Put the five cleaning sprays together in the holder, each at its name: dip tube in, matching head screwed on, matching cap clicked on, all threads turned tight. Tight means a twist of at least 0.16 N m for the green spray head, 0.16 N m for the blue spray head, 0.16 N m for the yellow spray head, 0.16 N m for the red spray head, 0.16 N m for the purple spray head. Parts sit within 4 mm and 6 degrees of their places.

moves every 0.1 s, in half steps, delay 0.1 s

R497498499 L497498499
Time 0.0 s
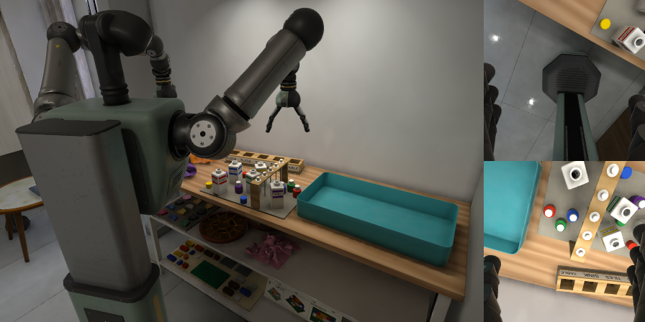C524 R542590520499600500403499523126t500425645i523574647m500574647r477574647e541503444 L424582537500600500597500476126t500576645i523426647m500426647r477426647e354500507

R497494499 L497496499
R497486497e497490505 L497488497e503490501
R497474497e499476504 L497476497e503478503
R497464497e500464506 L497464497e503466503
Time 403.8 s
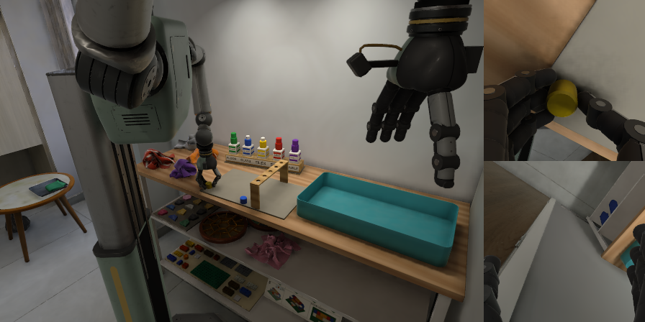C524 R561543345499600501498499600126t500425645i523574647m500574647r477574647e488456328 L457663545501600499600499493026t500520644i523483646m500477647r477484646e447523583

L501436502
L504416505e444430497
L514404512
L523402520500498500500t500494498i500501500m500510497r500501500
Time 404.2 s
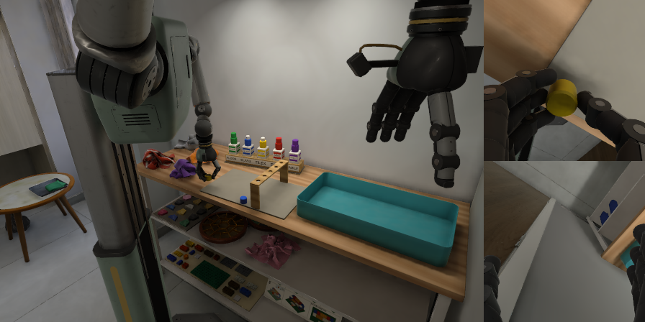C524 R561543345499600501498499600126t500425645i523574647m500574647r477574647e488456328 L458651546501600499600499493026t500520644i523484646m500477647r477484646e440512583

L534408533
L545416542
L559428553
L565442561e483488493
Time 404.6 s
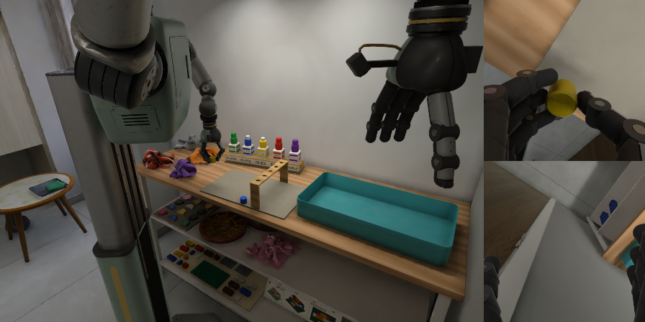C524 R561543344499600501498499600126t500425645i523574647m500574647r477574647e488456328 L465631553501600499600499493025t500520644i523485645m500477647r477485646e428497579

L571458566
L574470569
L577482570
L577490570
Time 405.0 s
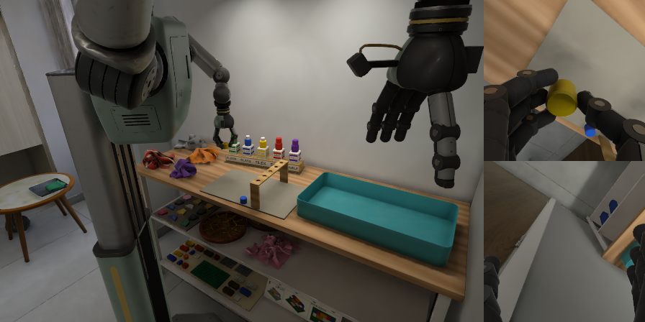C524 R561543345499600501498499600126t500425645i523574647m500574647r477574647e488456328 L482621569501600499600499493025t500520644i523485645m500477647r477485646e429498580

L577494570
L579496571
L579498570
L577498570
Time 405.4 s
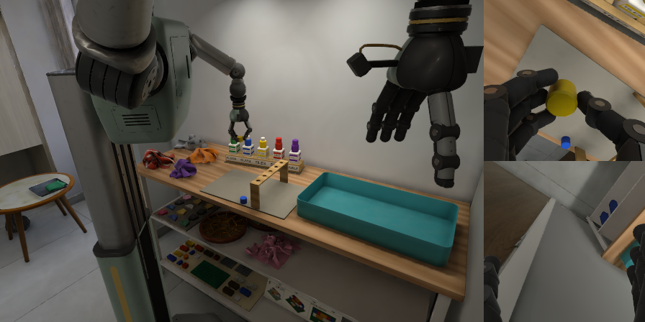C524 R561543345499600501498499600126t500425645i523574647m500574647r477574647e488456328 L500620585501600499600499493025t500520644i523485645m500477647r477485646e440506583

L575498571
L577498570
L567498561502498499500
L556498551
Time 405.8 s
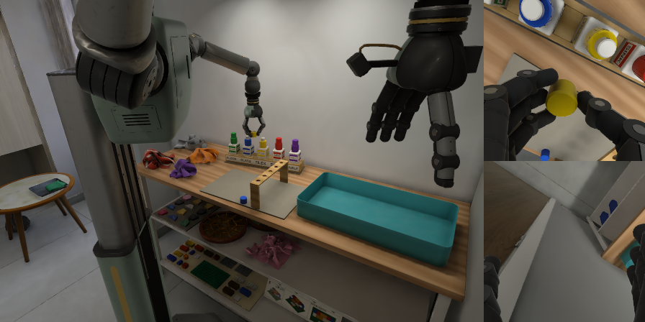C524 R561543345499600501498499600126t500425645i523574647m500574647r477574647e488456328 L517620601501600498600499493025t500520644i523485645m500477647r477485646e453517584

L538502534
L521506519
L507504508
hold
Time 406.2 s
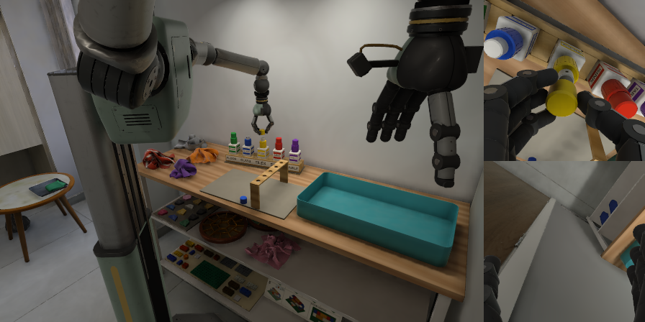C524 R561543345499600501498499600126t500425645i523574647m500574647r477574647e488456327 L524621608501600499600499494025t500520644i523485645m500477647r477485646e460523583

hold
hold
hold
hold
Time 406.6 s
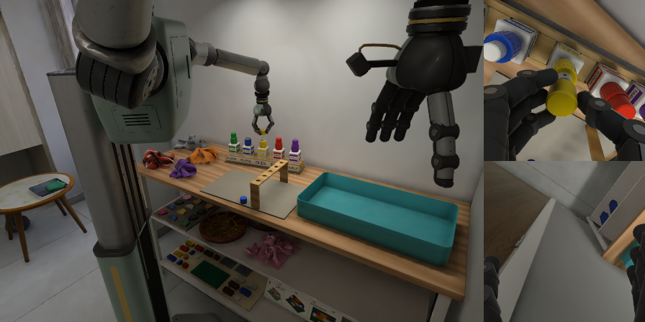C524 R561543345499600501498499600126t500425645i523574647m500574647r477574647e488456328 L524621608501600499600499494025t500520644i523485645m500477647r477485646e460523583

L497498497
Lm500511497r500501500
L495496497
L497496497
hold
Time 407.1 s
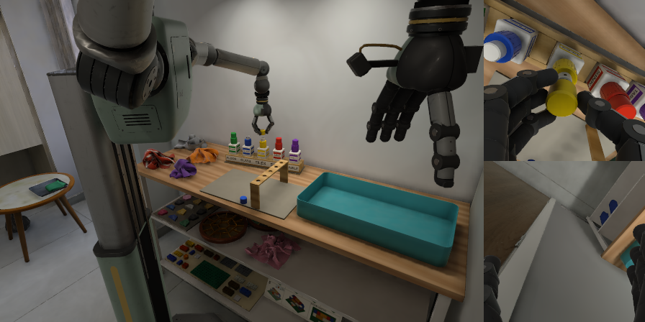C524 R561543345499600501498499600126t500425645i523574647m500574647r477574647e488456328 L524621608501600499600499494025t500520644i523485645m500477647r477486645e459522583

hold
L499504498499500503500t500495499
L501512496498500507500
L503516495r500499500
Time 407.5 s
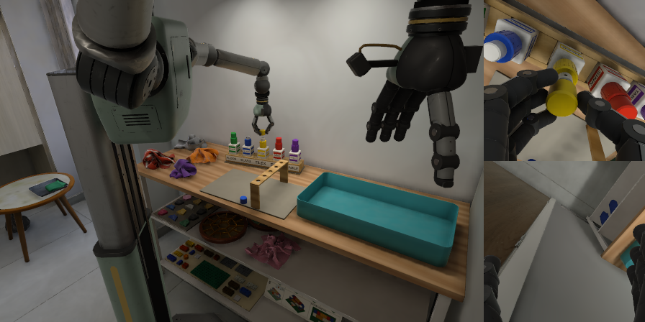C524 R561543345499600501498499600126t500425645i523574647m500574647r477574647e488456328 L524622608500600499600500494025t500520645i523485645m500477647r477486645e460523583

L503514495500500506500t500495499m500509498
L499512496t500495499m500508498
L499512498t500496499i500499500r500499500
L497516499m500507498
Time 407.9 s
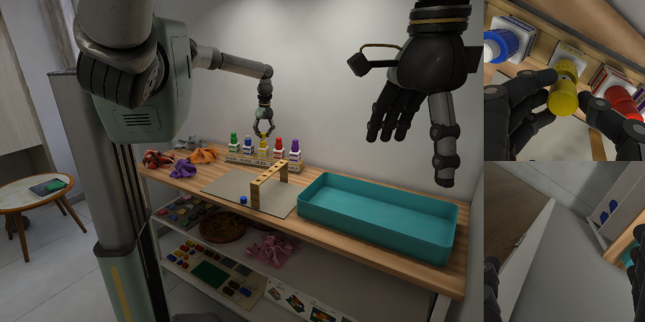C524 R561543345499600501498499600126t500425645i523574647m500574647r477574647e488456328 L525626607496600498600504494026t500521645i523485645m500478647r477485646e465527581

L497518497t500497499r500499500
L497514497
L497510499m500508498
L499504498t500495498
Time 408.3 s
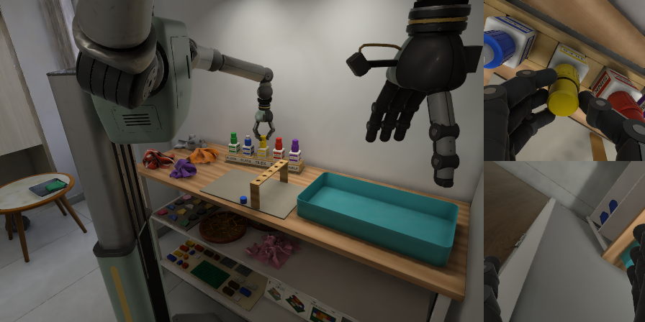C524 R561543345499600501498499600126t500425645i523574647m500574647r477574647e488456328 L525630607496600498600504494026t500521645i523484646m500478647r477484646e466529581

Lt500494498m500509497r500501500
Li500501500
Lt500493498m500510497
Lt500495499m500508498
Lt500498500m500503500
Lt500501500i500499500m500499500r500499500
Li500498500r500498500
Lt500502500m500499500
Li500497500r500498500
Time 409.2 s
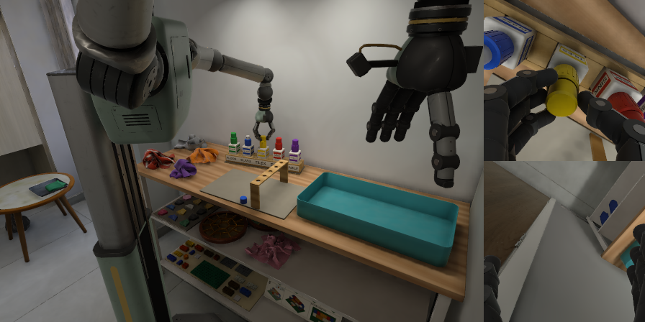C524 R561543345499600501498499600126t500425645i523574647m500574647r477574647e488456328 L525630607496600498600504494028t500522645i523484645m500476647r477484646e466529581

Lt500504500i500496500m500497500r500496500
Lt500506500i500492501m500494500r500491501
Li500492501m500495500r500491501
Lm500498500
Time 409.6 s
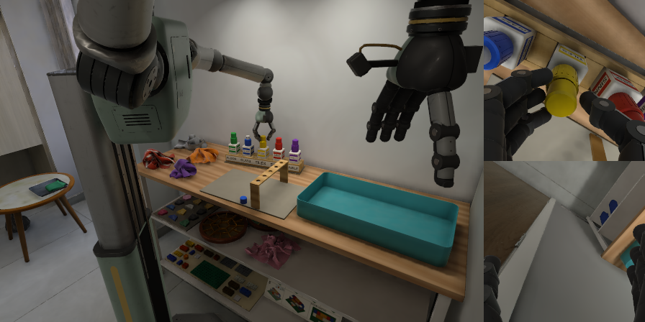C524 R561543345499600501498499600126t500425645i523574647m500574647r477574647e488456328 L525630607496600498600504494038t500526645i523477646m500471647r477477646e466529581

Li500496500m500501499
Li500498500m500502499r500498500
L497496499t500501500
L497486499501500497500
L497474497501500496500
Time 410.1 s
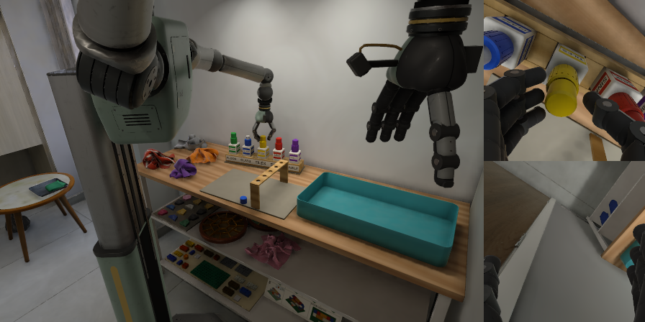C524 R561543345499600501498499600126t500425645i523574647m500574647r477574647e488456328 L525630607496600498600504494038t500528645i523474646m500472646r477474646e466529581

L495470497500500494500
L493472498500500494500
L481478500
L471486501
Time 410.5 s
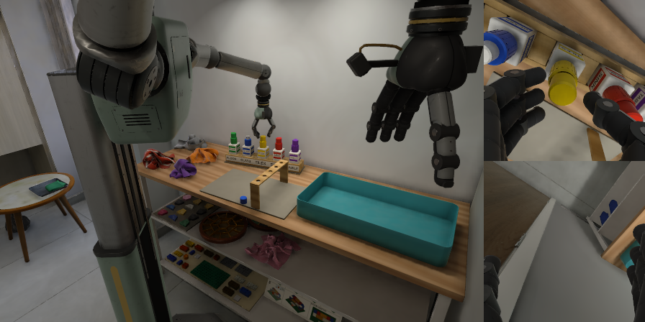C524 R561543345499600501498499600126t500425645i523574647m500574647r477574647e488456328 L524624607500600499600500494039t500529645i523474646m500472646r477473646e460524582

L465496501
L468504499
L480514498
L489522499
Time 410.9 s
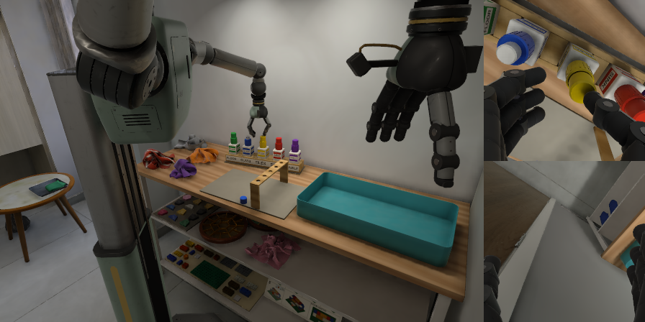C524 R561543345499600501498499600126t500425645i523574647m500574647r477574647e488456328 L518624608501600499600499494039t500529645i523474646m500472646r477473646e456520583

L493532498
L493542498
L491548499t500499501
L487552500t500501502
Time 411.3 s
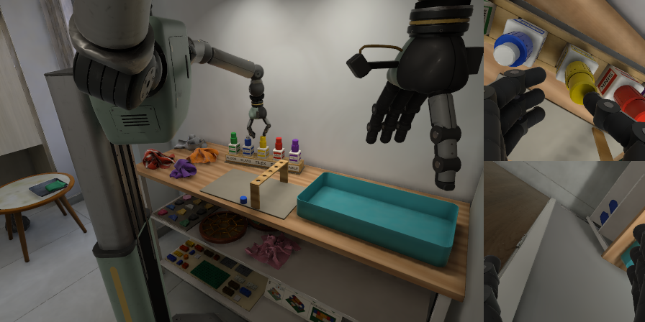C524 R561544343499600501498499600126t500425645i523574647m500574647r477574647e488456328 L519625607504600499600496495037t500528643i523474646m500472646r477473646e456520583

L485552500t500502503
L485550500t500503504
L485534498t500504505
L483518499t500505505
